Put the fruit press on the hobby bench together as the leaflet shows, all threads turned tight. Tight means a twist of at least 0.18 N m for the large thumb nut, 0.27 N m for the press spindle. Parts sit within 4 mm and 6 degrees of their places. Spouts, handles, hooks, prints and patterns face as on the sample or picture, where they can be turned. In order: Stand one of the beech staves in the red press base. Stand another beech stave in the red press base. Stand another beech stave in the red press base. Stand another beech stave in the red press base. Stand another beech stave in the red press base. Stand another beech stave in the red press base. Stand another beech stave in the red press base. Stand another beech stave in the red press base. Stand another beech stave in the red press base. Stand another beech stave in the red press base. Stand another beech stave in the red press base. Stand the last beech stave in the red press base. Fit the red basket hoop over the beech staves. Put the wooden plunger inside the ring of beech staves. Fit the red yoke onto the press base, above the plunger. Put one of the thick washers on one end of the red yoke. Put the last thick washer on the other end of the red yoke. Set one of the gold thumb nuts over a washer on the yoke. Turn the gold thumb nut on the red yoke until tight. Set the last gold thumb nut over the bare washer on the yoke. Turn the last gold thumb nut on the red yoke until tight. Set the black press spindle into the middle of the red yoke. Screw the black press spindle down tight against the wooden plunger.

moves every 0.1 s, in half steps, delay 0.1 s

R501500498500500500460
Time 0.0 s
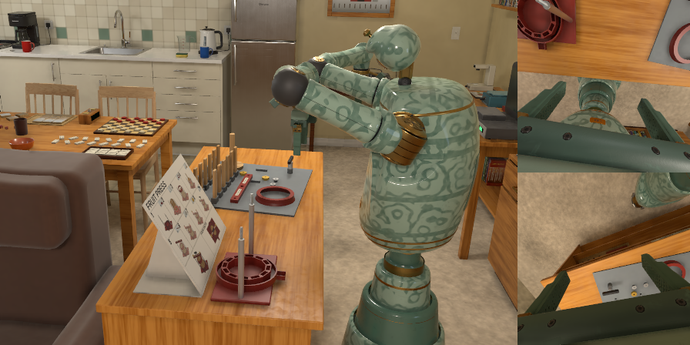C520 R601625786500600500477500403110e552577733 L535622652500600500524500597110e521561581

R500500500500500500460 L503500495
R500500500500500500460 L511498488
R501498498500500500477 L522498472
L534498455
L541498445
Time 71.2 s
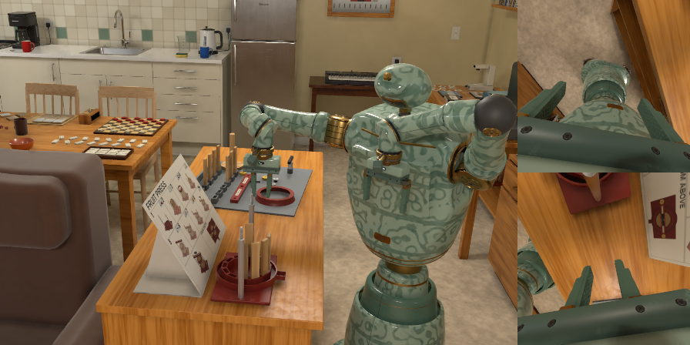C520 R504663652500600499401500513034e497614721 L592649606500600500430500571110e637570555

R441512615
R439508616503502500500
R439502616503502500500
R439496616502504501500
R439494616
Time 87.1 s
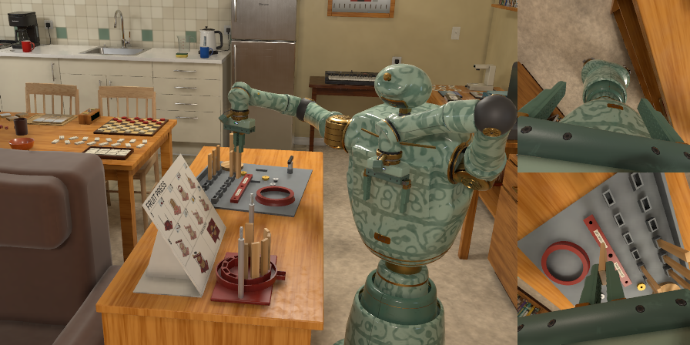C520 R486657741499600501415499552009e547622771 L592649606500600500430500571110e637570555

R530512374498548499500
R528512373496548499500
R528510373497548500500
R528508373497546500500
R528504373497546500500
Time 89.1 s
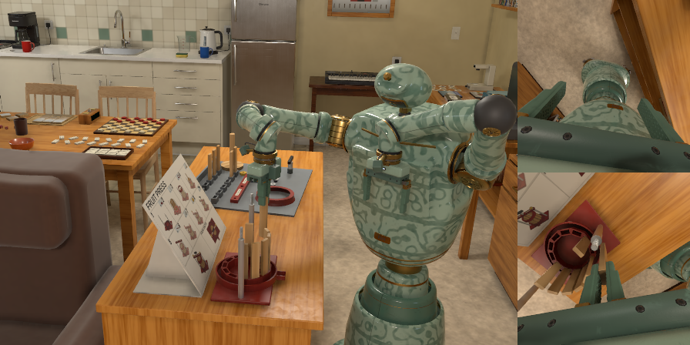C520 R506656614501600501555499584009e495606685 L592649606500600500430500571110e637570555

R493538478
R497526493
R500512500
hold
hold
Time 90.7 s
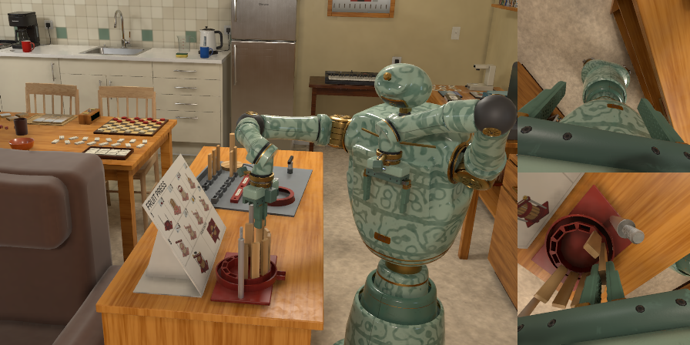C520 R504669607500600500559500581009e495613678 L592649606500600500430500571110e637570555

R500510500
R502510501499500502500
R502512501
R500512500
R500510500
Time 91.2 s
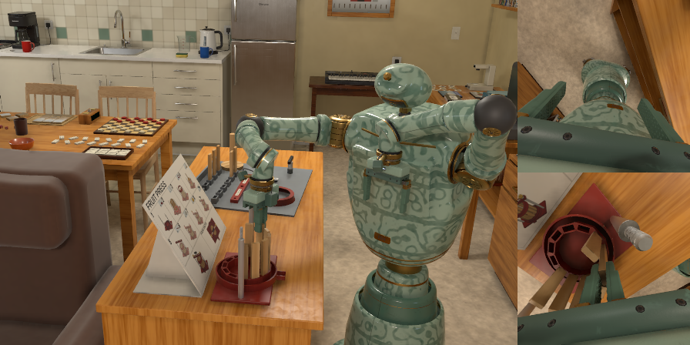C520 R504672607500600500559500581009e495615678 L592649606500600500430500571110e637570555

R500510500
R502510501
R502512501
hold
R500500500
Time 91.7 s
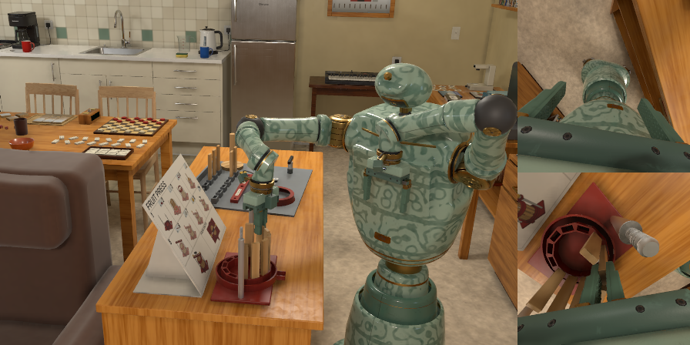C520 R504674607500600499559501581009e495616678 L592649607500600500430500571110e637570555

hold
hold
hold
hold
hold
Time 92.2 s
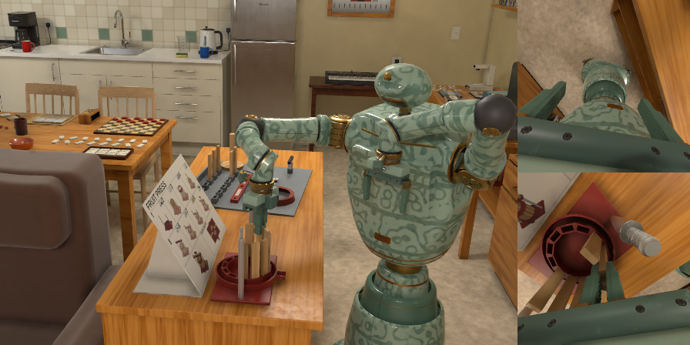C520 R504674607500600500559500581009e495616678 L592649606500600500430500571110e637570555

R500500500500500500525
hold
hold
hold
hold
R502490501
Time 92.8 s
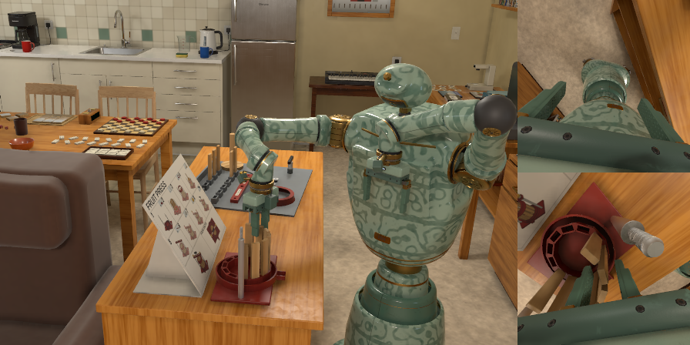C520 R504674607500600500559500581034e495616678 L592649606500600500430500571110e637570555

R502476501
R500454503
R503434507
R511428522500502500500
R521432544500506500500
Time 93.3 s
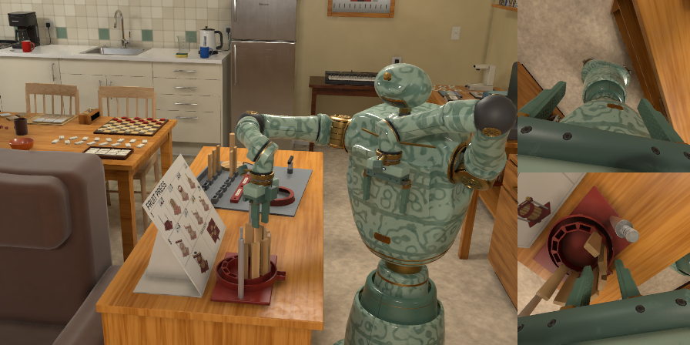C520 R504665607500600499559501581034e496611679 L592649606500600500430500571110e637570555

R532448573500510500500
R537464601501516498500
R529482618501520498500
R518496625501524498500
R500508625501526498500
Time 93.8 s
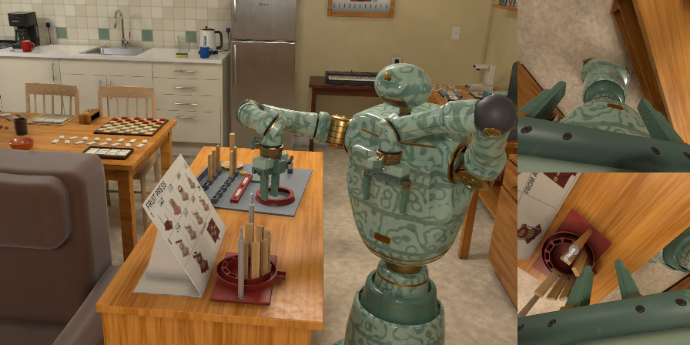C520 R511653627500600499567501574034e494607697 L592649606500600500430500571110e637570555

R482514624503526500500
R464520621503526500500
R455524617501524498500
R449526615501524498500
R444524615502526501500
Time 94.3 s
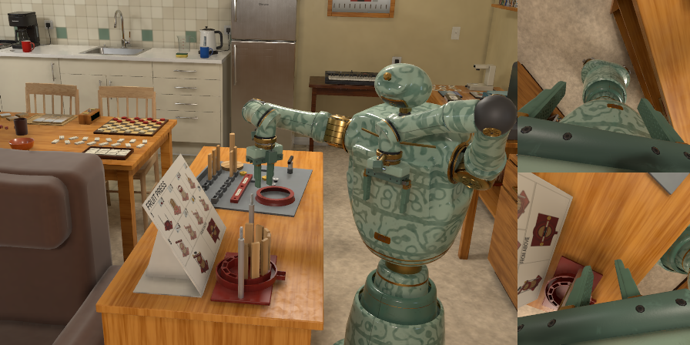C520 R506657658500600499582501557034e501614730 L592649606500600500430500571110e637570555

R444520615502526501500
R443514616502526501500
R445510617503526500500
R448506620503524500500e564524559
R448502620502524501500e560522550
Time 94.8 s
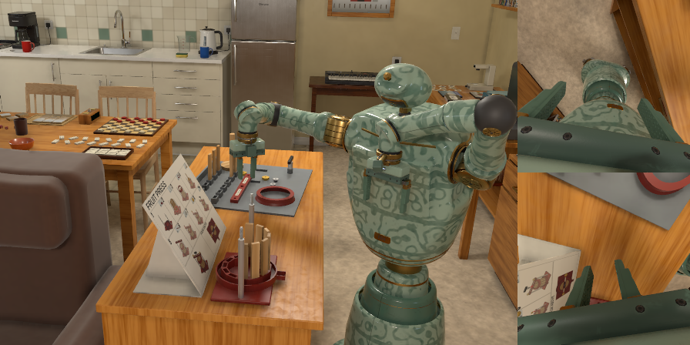C520 R492661688500600499593500537034e518622753 L592649606500600500430500571110e637570555

R448498620502526501500e554512538
R446494619502526501500e542504527
R445490617503526500500
R443488616503526500500
R443486616502526501500
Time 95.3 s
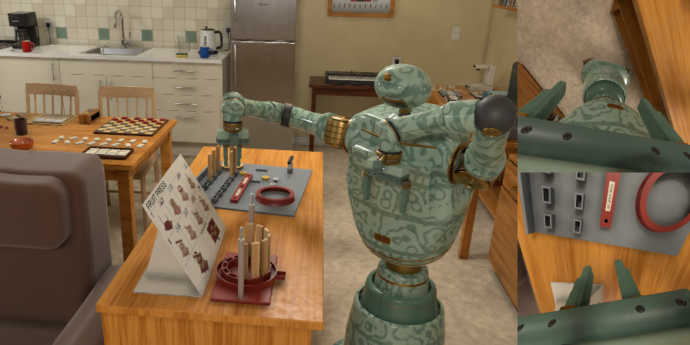C520 R478660718500600499599500516034e530625763 L592649606500600500430500571110e637570555

R445486617502524501500
R446486619502524501500
R449488618502526501500
R452492618502526501500
R455502617503522500500
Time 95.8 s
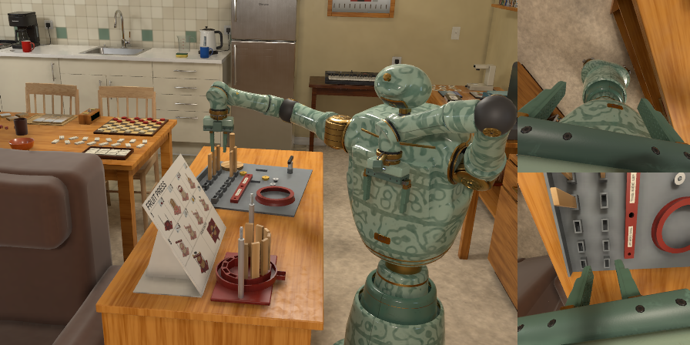C520 R464657747500600498600500494034e532620764 L592649606500600500430500571110e637570555

R456516611503518500500
R467538589504514501500
R476556562503510502500
R488566535
R494570515
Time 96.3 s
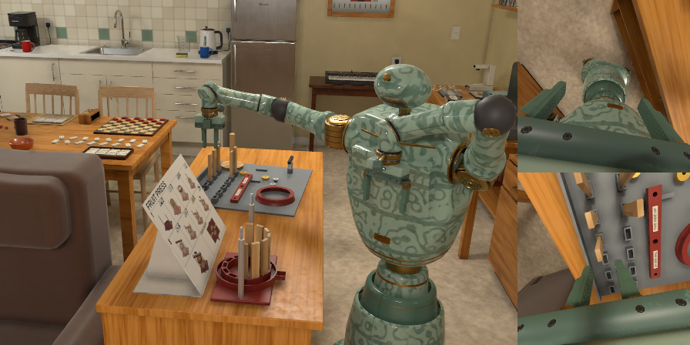C520 R455661770501600499598499480034e524619759 L592649606500600500430500571110e637570555

R498556506
R499536502
R502516501
hold
hold
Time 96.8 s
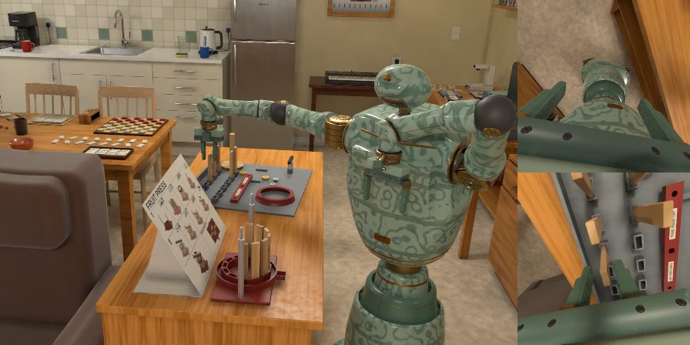C520 R454676773500600499598500478034e524622759 L592649606500600500430500571110e637570555

hold
R500498500500500500466
hold
hold
hold
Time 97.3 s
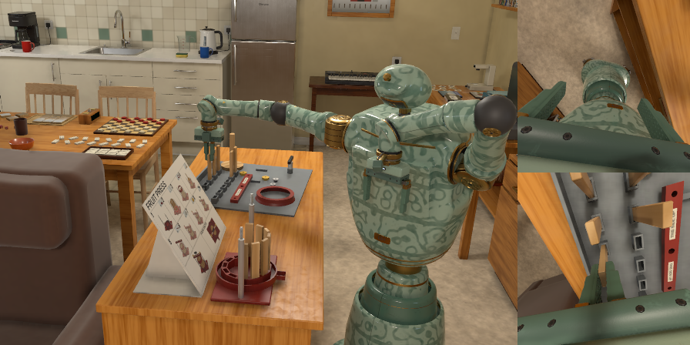C520 R454676773500600500598500478009e524622759 L592649606500600500430500571110e637570555

R500494500
R503484500
R504468501
R506444499
R508432486500498500500
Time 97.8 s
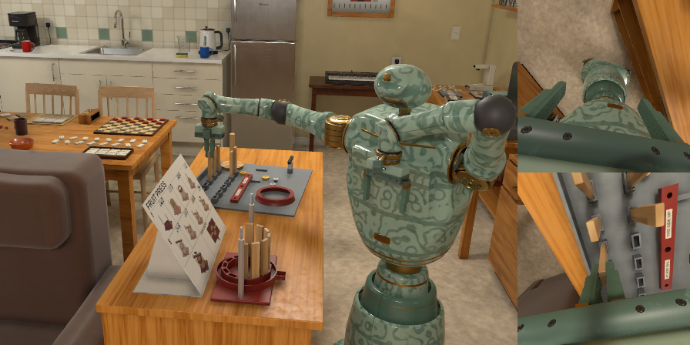C520 R454671773500600500598500478009e525621759 L592649606500600500430500571110e637570555

R514434466500496500500
R522446440500492500500
R533464411500488500500e528498520
R541484389498482499500e525510517
R542498381498478499500
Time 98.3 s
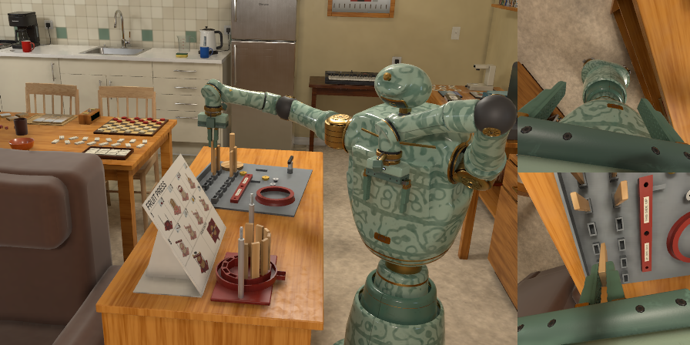C520 R460657759499600500599501485009e529618762 L592649606500600500430500571110e637570555

R540506377498478499500
R537508374498476499500
R532508374498476499500
R528510373498476499500
R525508371498476499500
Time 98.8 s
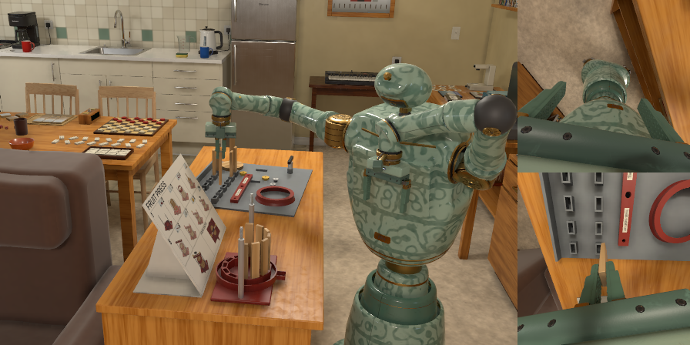C520 R469659727499600501600501505009e530620763 L592649606500600500430500571110e637570555

R521508368498474499500
R520506370498476499500
R522504371498476499500
R522500371498476499500
R522498371500476500500
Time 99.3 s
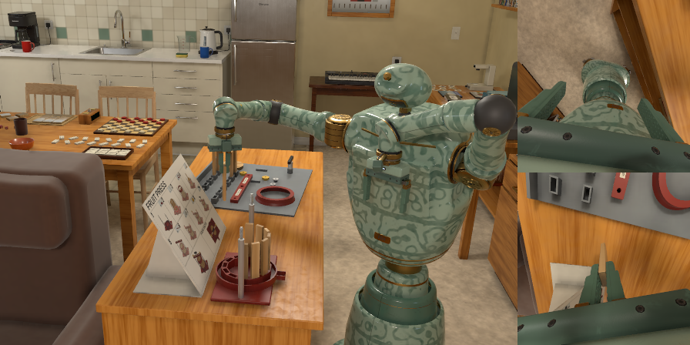C520 R474661694500600500596500527009e517620753 L592649606500600500430500571110e637570555

R522496371500476500500
R521494373498476499500e440492414
R521492373498476499500e446486406
R518486373499476502500
R515484374499476502500
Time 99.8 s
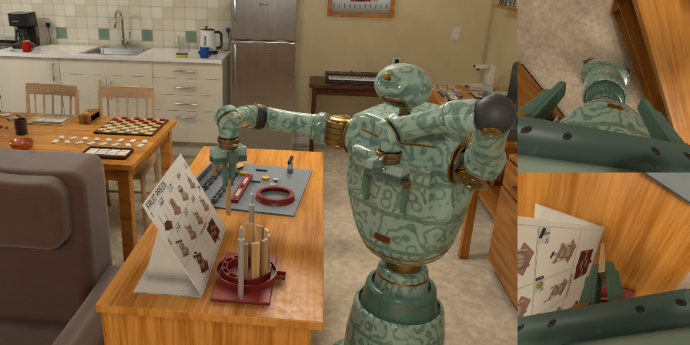C520 R479660661500600501588499547009e501618731 L592649606500600500430500571110e637570555

R512482374497476500500
R511480373498476499500
R510480375500476500500
R509484372499476502500
R509490372499476502500
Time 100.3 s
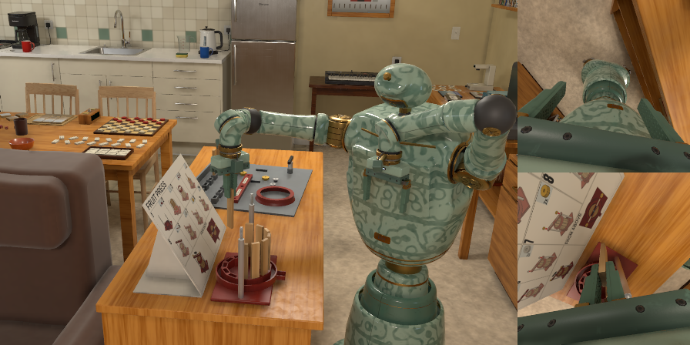C520 R482656628501600501576499565009e493614700 L592649606500600500430500571110e637570555

R511494373499476502500
R512498374499478502500
R511506376498480503500
R512516382498482503500
R511526398497488500500
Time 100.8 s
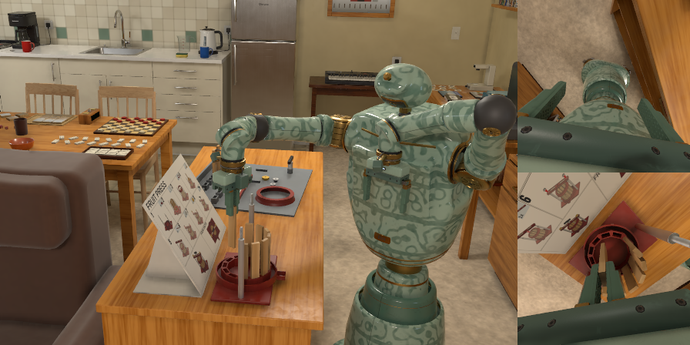C520 R485656596500600501562499579009e499611668 L592649606500600500430500571110e637570555

R507538427497494500500
R504542456
R498536482499498502500
R498524496
hold
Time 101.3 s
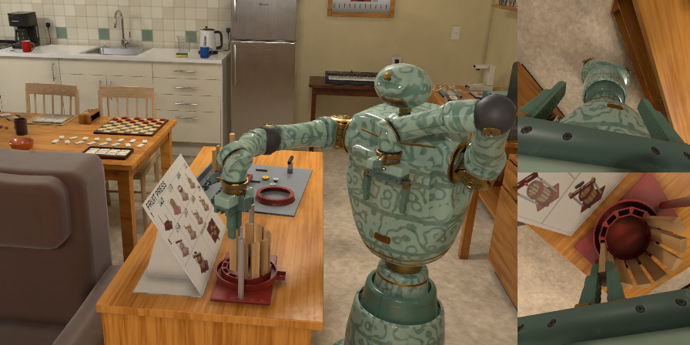C520 R486665581500600500558500581009e508615650 L592649606500600500430500571110e637570555

hold
hold
hold
R499504502
R499508502
R499510502500502500500
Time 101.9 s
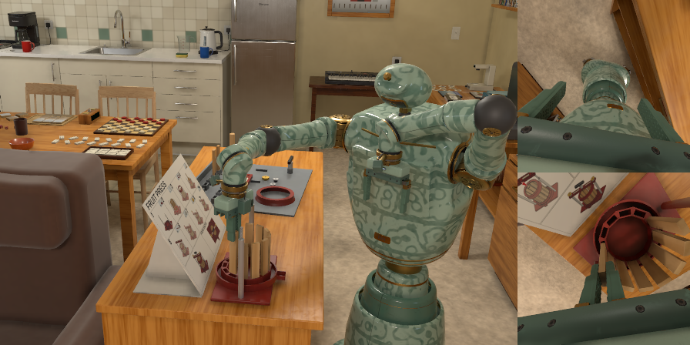C520 R486666582500600500558500581009e508616650 L592649606500600500430500571110e637570555

R500510503
R500512503
R502510501
R500510500
R500510500
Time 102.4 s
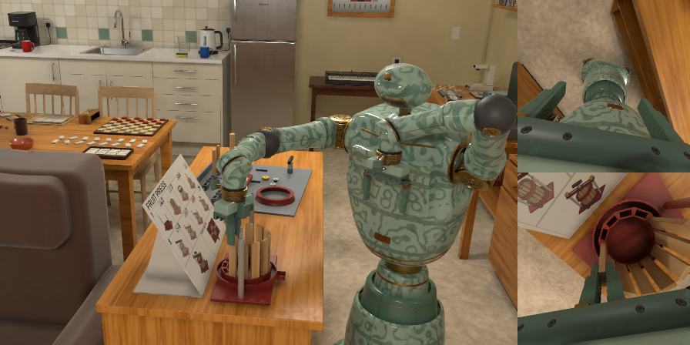C520 R486670582500600500559500581009e508618651 L592649606500600500430500571110e637570555

R502510501
R502510501
R502510501
R500512500
R500510500
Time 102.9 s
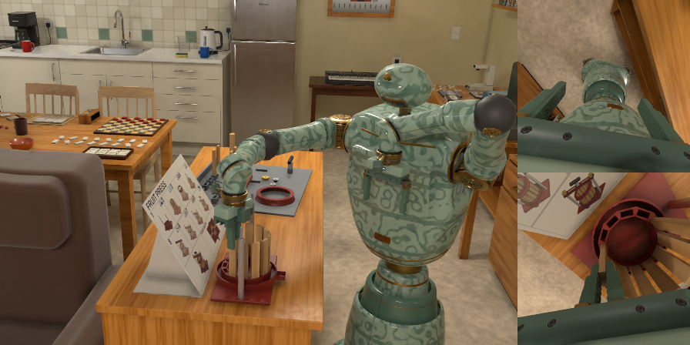C520 R486673582500600500559500581009e507620651 L592649606500600500430500571110e637570555

R502510501
R502510501
R502510501
R502512501
hold
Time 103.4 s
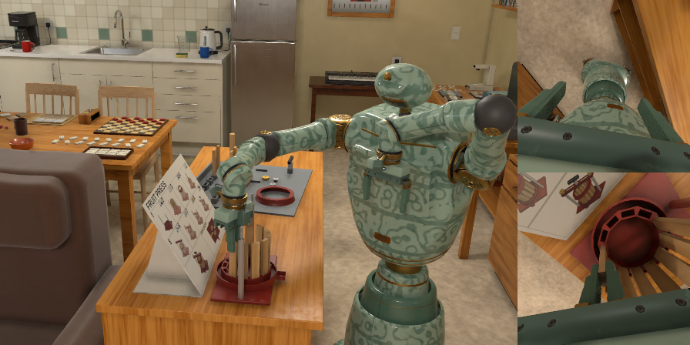C520 R486675582500600500559500581009e507621651 L592649606500600500430500571110e637570555

R500500500
hold
hold
hold
hold
hold
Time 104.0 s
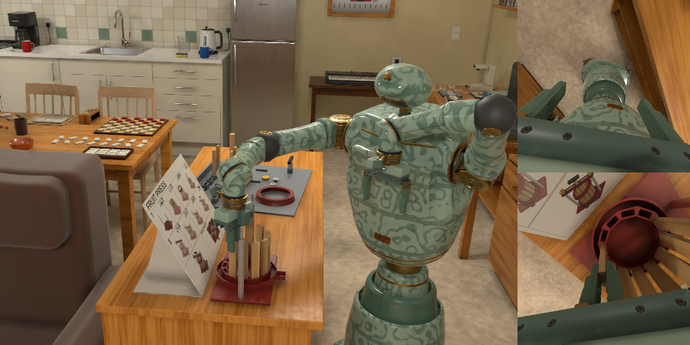C520 R486675582500600500559500581009e507621651 L592649606500600500430500571110e637570555

R500500500500500500525
hold
hold
R502498501
R502496501
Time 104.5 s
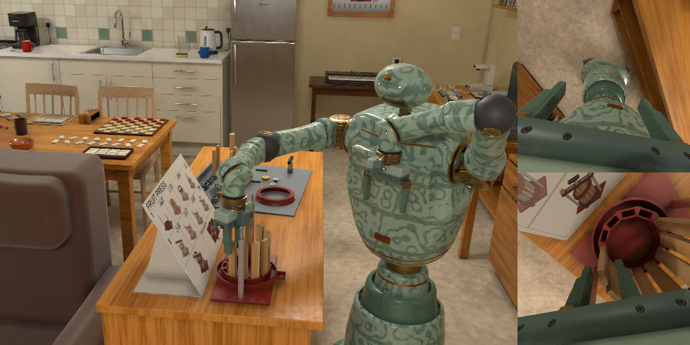C520 R486675582500600500559500581034e508621651 L592649606500600500430500571110e637570555

R500488503
R499474502
R500450503
R501434506
R501430523
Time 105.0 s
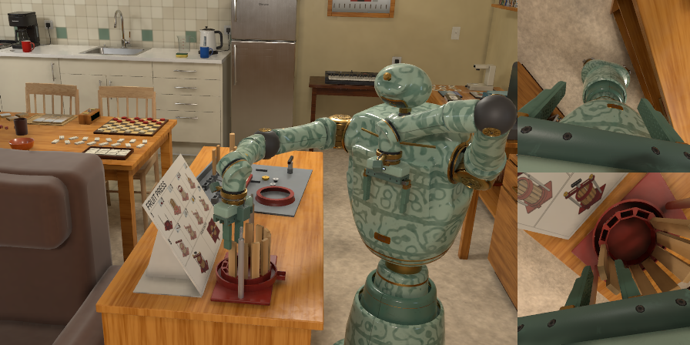C520 R486670582500600500559500581034e508618651 L592649606500600500430500571110e637570555

R498440545500504500500
R493458576500508500500
R492478602501512498500
R491498618501516498500
R490510625501520498500
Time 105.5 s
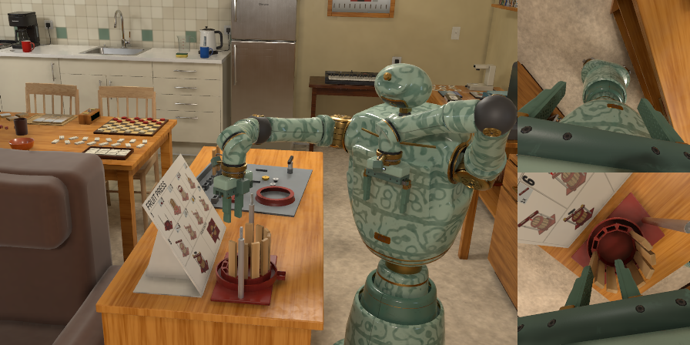C520 R485657596500600500563500578034e500611666 L592649606500600500430500571110e637570555

R492518626501522498500
R490520625501524498500
R489522627501524498500
R489522627501522498500
R489522627501522498500
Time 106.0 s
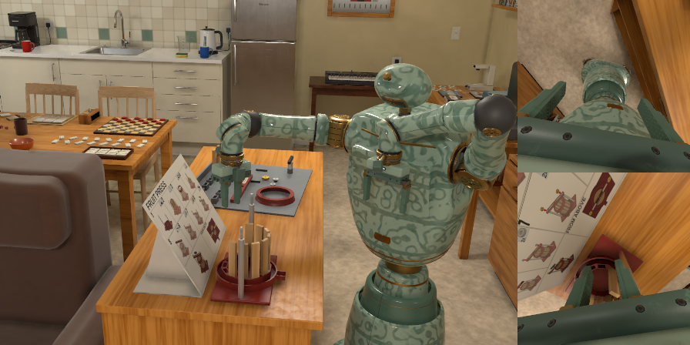C520 R483660625499600500575501566034e493616698 L592649606500600500430500571110e637570555

R488520626501522498500
R489516627501524498500
R491514628500524500500
R492510626500522500500
R494508627501522498500
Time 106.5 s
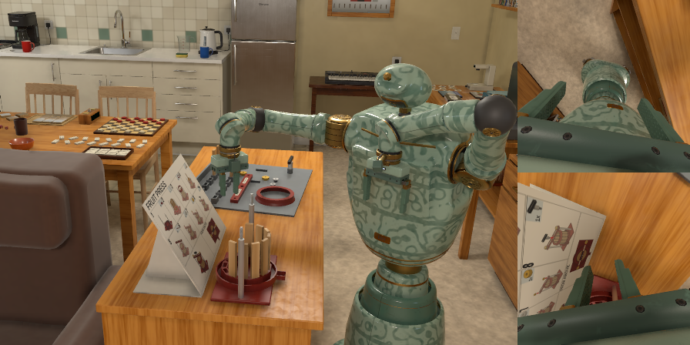C520 R479665661500600499588501548034e500620729 L592649606500600500430500571110e637570555

R494506627501522498500
R494504627501522498500
R492500626502524501500
R492496626502524501500
R492492626501522498500
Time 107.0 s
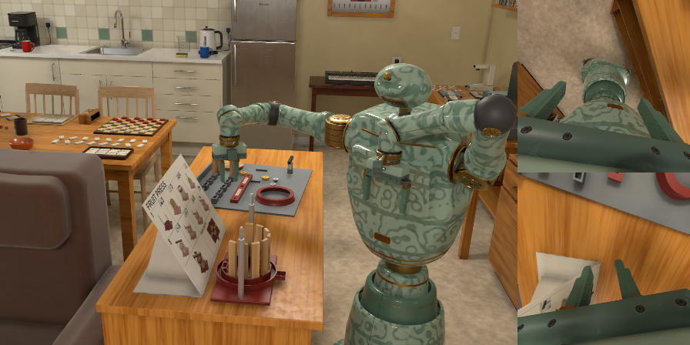C520 R478666693500600499596500529034e517620753 L592649606500600500430500571110e637570555

R489490627501522498500e568502550
R488486626502522501500e560502540
R489484624502522501500e556494532
R490482625501524498500e550486526
R493480625501524498500e547486520
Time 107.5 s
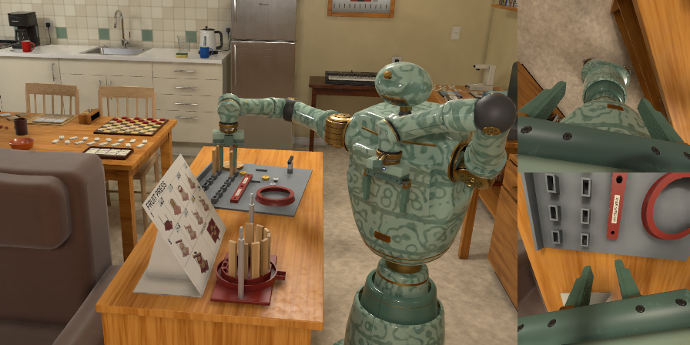C520 R475663726500600499600500509034e534619765 L592649607500600500430500571110e636569555

R496480624502522501500e537486516
R499484626502522501500e532488513
R502490626503522500500
R503496624501520498500
R507504619502518501500
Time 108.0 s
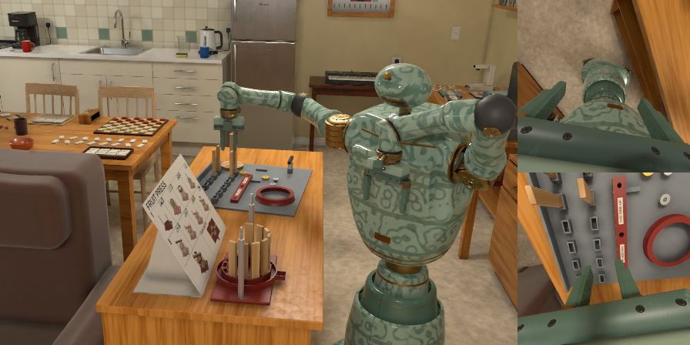C520 R475659758500600499599500489034e544616769 L592649606500600500430500571110e637570555

R508516608502514501500
R506534582502508501500
R502550553e499526502
R500564524e496536502
R500564507e499534502
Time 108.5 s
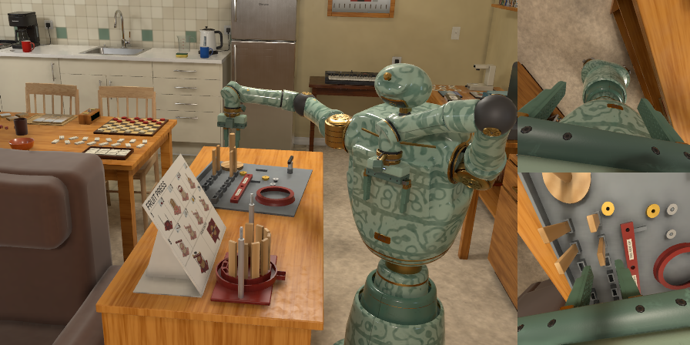C520 R476665782500600499598500479034e547617770 L592649606500600500430500571110e637570555

R500550500
R500530500
R500512500
R500502500
hold
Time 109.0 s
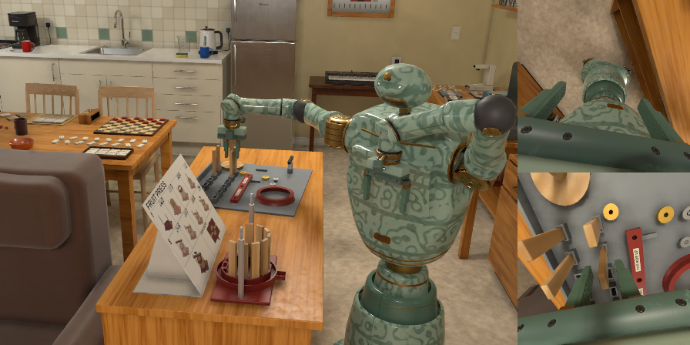C520 R476676783500600500598500479034e547622771 L592649606500600500430500571110e637570555

hold
R500500500500500500466
hold
hold
hold
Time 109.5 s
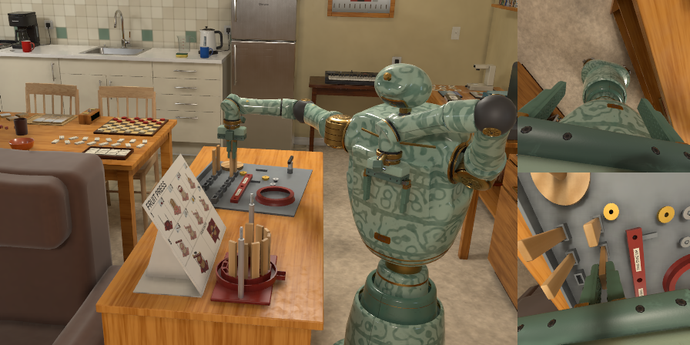C520 R476676783500600500598500479009e547622770 L592649606500600500430500571110e637570555

R500496500
R502488501
R503474500500502500500
R503454500
R502436494
R504430481500498500500
